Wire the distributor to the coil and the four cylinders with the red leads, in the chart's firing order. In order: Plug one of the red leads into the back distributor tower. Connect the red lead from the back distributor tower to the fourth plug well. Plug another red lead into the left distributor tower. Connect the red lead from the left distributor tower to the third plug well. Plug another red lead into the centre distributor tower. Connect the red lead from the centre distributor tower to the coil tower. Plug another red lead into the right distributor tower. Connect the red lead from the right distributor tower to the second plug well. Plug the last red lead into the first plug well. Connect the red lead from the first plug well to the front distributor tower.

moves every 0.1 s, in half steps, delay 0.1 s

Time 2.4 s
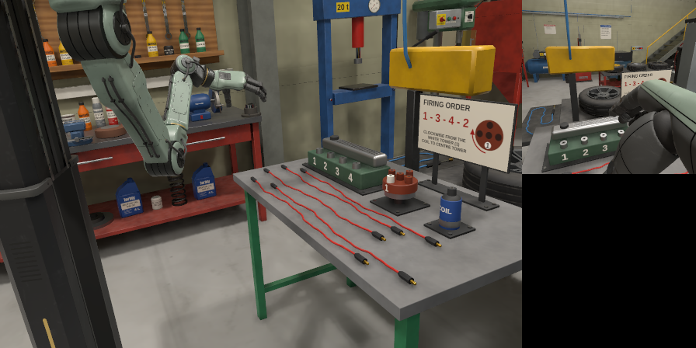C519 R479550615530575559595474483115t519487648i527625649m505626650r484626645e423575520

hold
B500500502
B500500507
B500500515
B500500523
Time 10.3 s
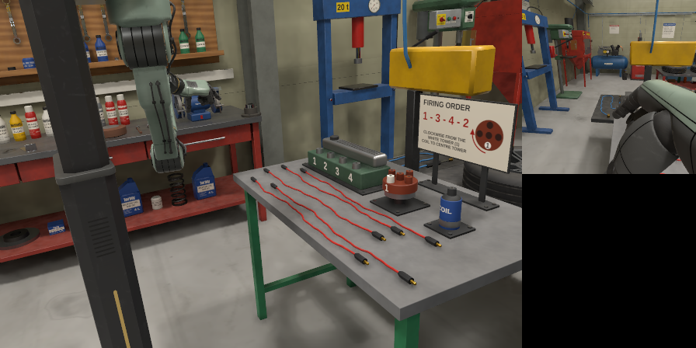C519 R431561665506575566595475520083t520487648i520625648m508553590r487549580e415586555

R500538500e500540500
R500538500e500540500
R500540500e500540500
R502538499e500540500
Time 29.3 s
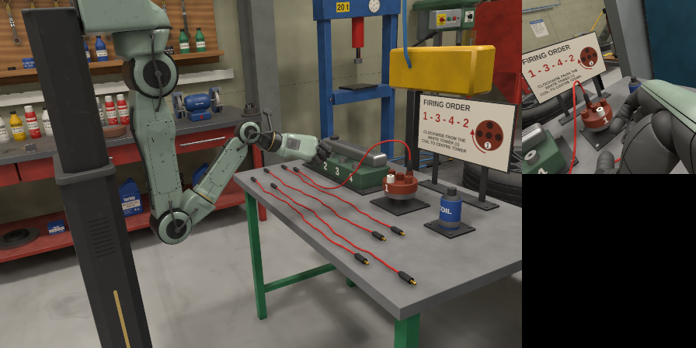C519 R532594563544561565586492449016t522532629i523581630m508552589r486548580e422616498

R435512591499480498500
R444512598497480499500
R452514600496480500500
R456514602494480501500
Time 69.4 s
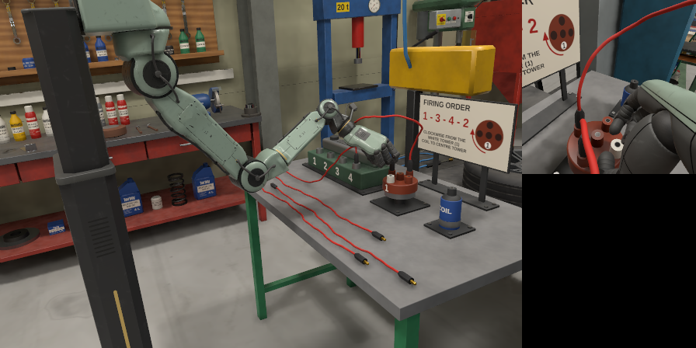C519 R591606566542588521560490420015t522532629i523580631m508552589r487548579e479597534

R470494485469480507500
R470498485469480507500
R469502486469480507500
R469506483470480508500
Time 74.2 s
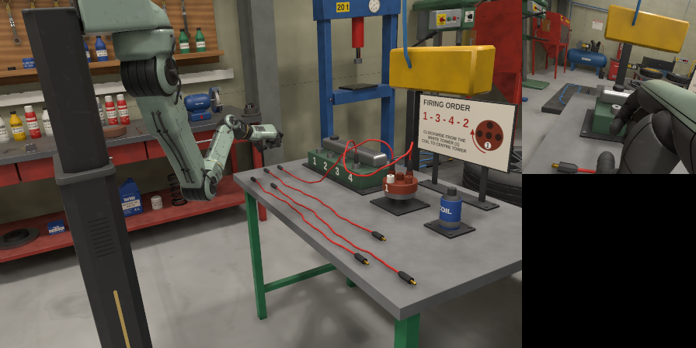C519 R501613666516585549595472517015t522532629i523580631m508552589r487548579e443601554

R537550559479492519500
R529560546479492515500
R519566533479494512500
R512568521482496508500
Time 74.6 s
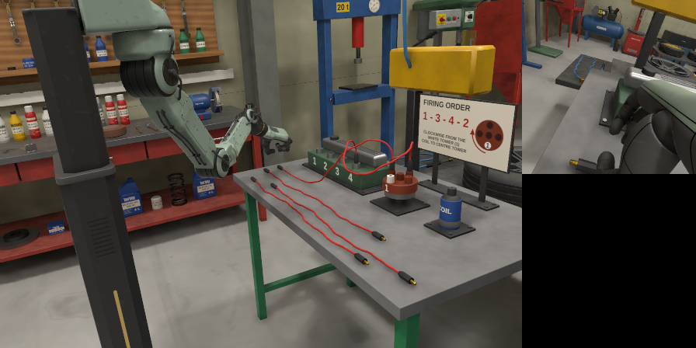C519 R507625678501593536596490526015t522532629i523580631m508552589r487548579e451590567

R507558512
R504540502498498501500
R502518499
hold
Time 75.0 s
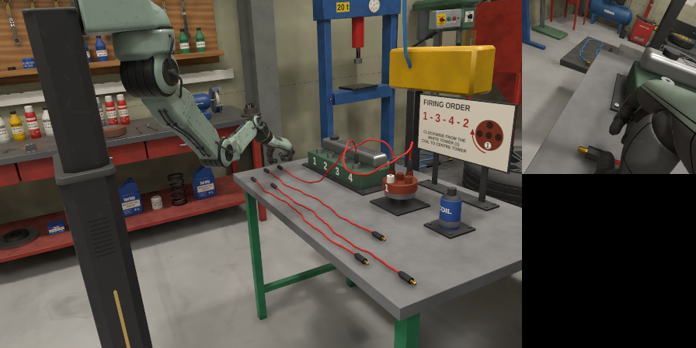C519 R508636680497595530596494528015t522532629i523580631m508552589r487548579e452587570

hold
R499502498
R501508502
R504520507
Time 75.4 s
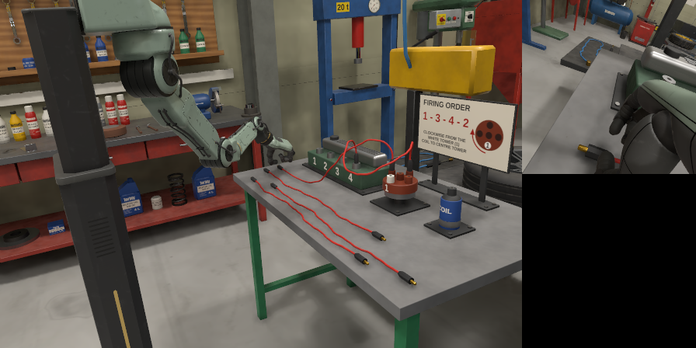C519 R508636680497595530596494528015t522532629i523580631m508552589r487548579e453587570

R506530510500498500500
R507534508
R507526505
R515514505
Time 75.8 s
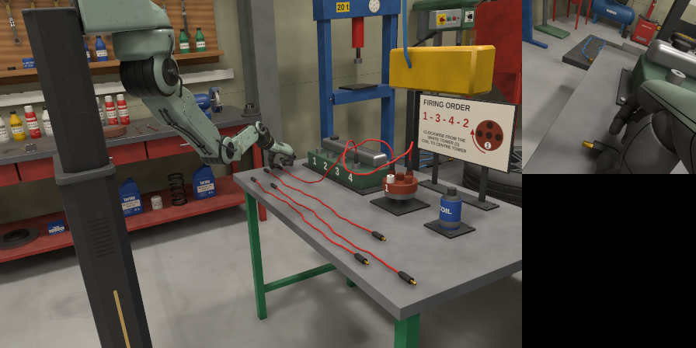C519 R509643682497595530596494529015t522532629i523580631m508552589r487548579e454585572

R518506503
hold
hold
hold
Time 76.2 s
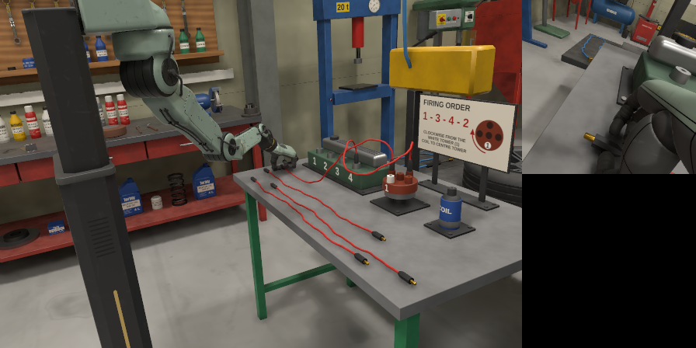C519 R512644683497595530596494529015t522532629i523580631m508552589r487548579e455583573

hold
hold
hold
R498504497500512500500
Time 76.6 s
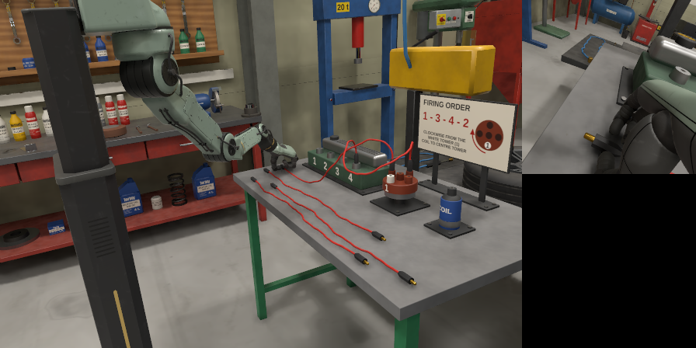C519 R512644683497595530596494529015t522532629i523580631m508552589r487548579e455583573

R494506494500522500500
R495506496500518500500
hold
Rt500499501
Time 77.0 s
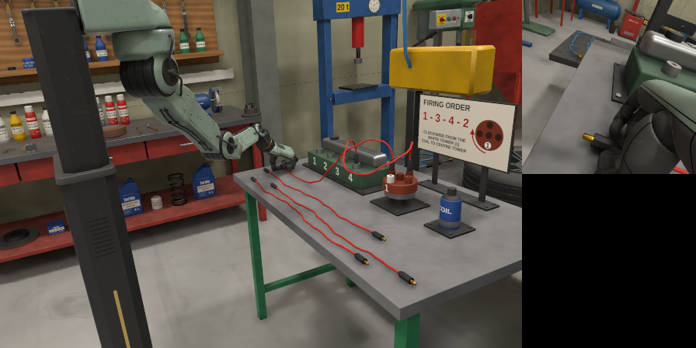C519 R511644682500595531598494518014t522533628i523580631m508552589r487548579e454582575

hold
Rt500500501i500498500
Rt500503501i501495500
Rt500504501i501495500
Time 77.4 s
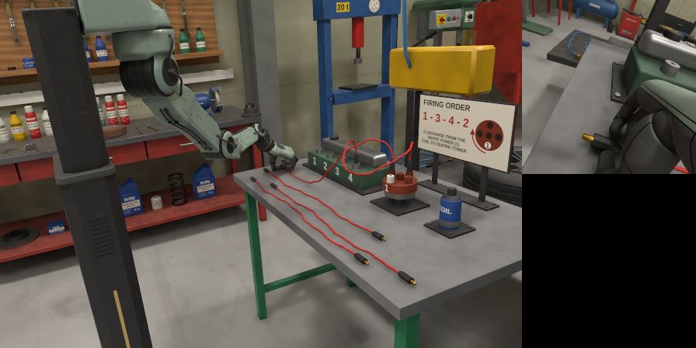C519 R511644682500595530598494518013t522534628i523578631m508552589r487548579e454582575

Ri501495500
Rt500503500i501495500
Ri500495500
Rt499502500i500495500
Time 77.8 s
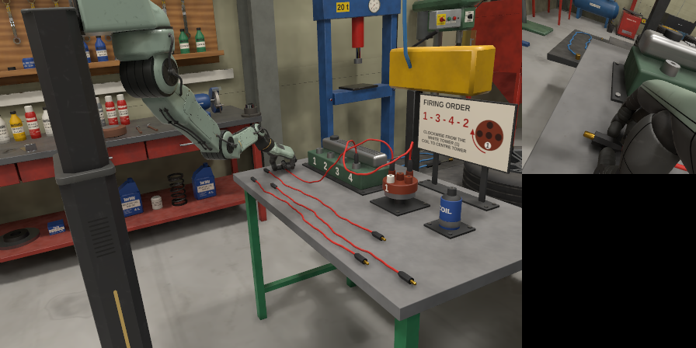C519 R511644682500595530598494518006t523537628i524572631m508552589r487548579e454582575

Rt500502499i500496498
Rt501512495i503488493m500500497r500501497
Rt502521489i504480486m500499496r500500496
R501500497t503523488i505478486
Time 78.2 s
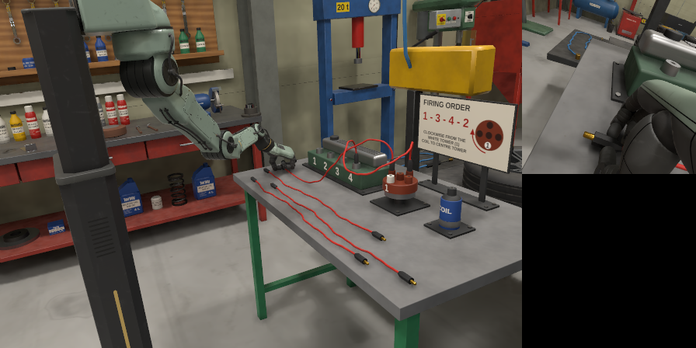C519 R511644682500595530598494518003t523539627i526569629m508552587r487549577e454582575

R502482496502496496500t503524488i504477486m500500496r500500497
R506462494506492494500t503523489i503479488m500500496r500500497
R508444490512484488500t503519491i504483491m500500496r500500497
R507436489517478481500t503515493i503486493m500500496r500501497
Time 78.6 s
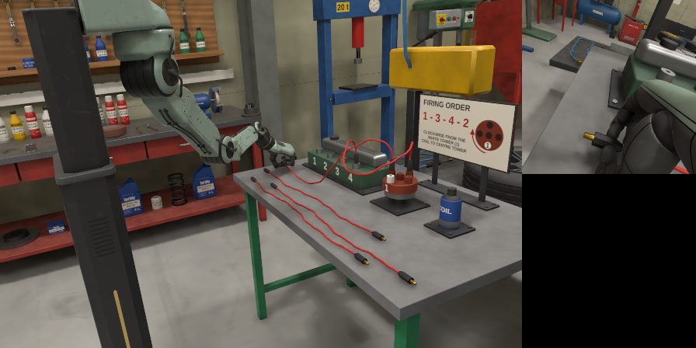C519 R512637681503594535596488524002t522539628i524569630m508552582r487548573e453588569

R509434488519478477500t502514494i502488494m500500496r500501497
R509434488518478476500t502516492i503485492m500500496r500501497
R511438487516478472500t503519490i502483489m500500497r500501497
R514440485514480469500t503522488i504481488m500501498r500501497
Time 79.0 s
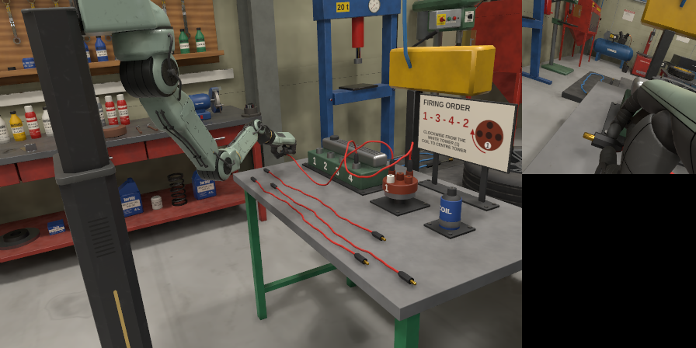C519 R515623679513587547587467536002t522539628i525569630m508552577r487550569e451597558

R518442483511482468500t504524486i504479486r500501498
R521446481509482467500t504525486i505478486m500502499r500502499
R525450479508484465500
R529454474506486466500i505478486
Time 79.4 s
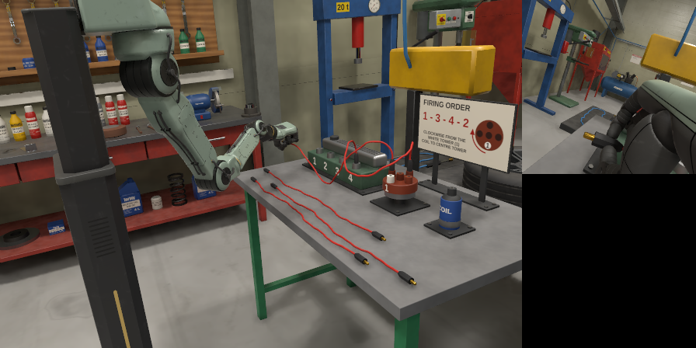C519 R521609674529577556568442545003t522540628i524569630m508554576r487552567e450602550

R530460473503486466500
R534466471499488463500
R536470470498490464500
R539476468496490465500
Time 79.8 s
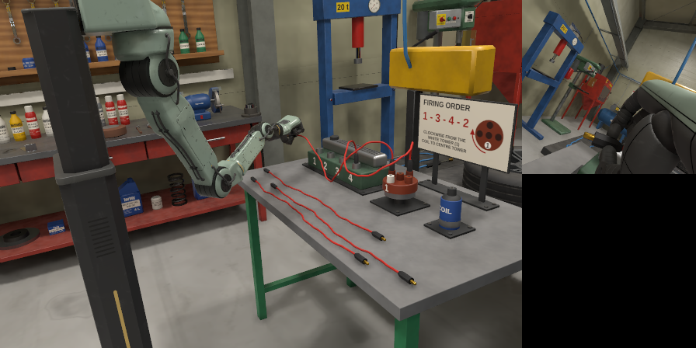C519 R528602669542569559549428550003t522540628i524569630m508554576r487552567e452604544

R539482468493492465500
R539486468490494464500
R539492468489494465500
R537494469488494468500
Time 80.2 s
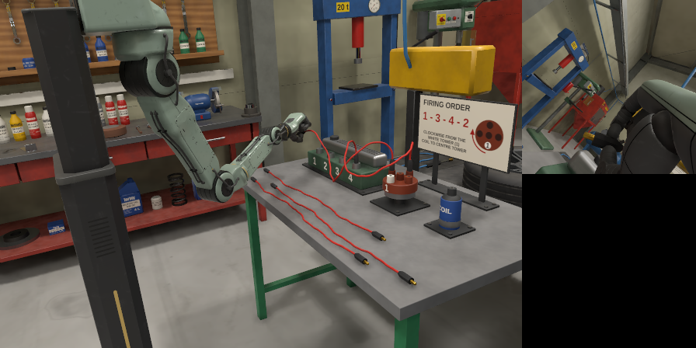C519 R537598661556560557525422557003t522540628i524569630m508554576r487552567e454606540

R536498470486496469500
R537500472485498470500t504524486
R537500472483498471500t504520489i504482490m500500499r500500499
R537502472482498469500t503516492i503486493m500501498
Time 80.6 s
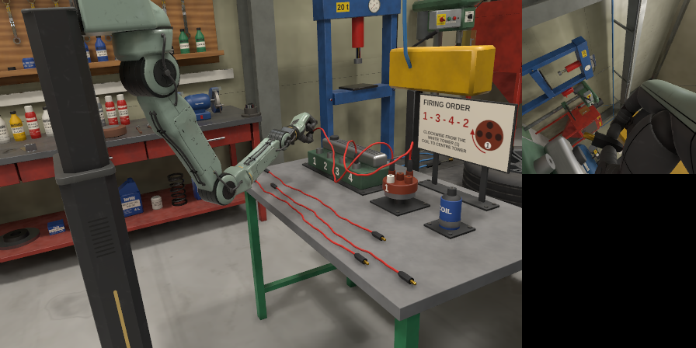C519 R546598655568552552506425566003t522540628i524569630m508554576r487552567e456606537

R537502469479498468500t503512494i502490495r500500498
R537502469477500469500t502511494r499500500
R540502470476502470500m500499501
R538504471474502471500
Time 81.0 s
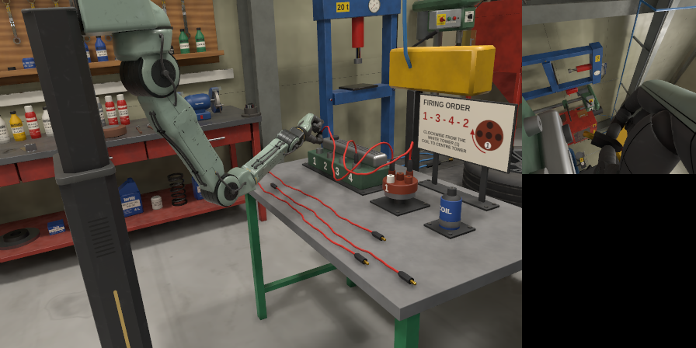C519 R554598648579543544490438578004t523539628i525569630m508555574r486552566e458606535

R538502471473504474500
R538502473471504475500
R538500473471504475500
R537502472471506478500
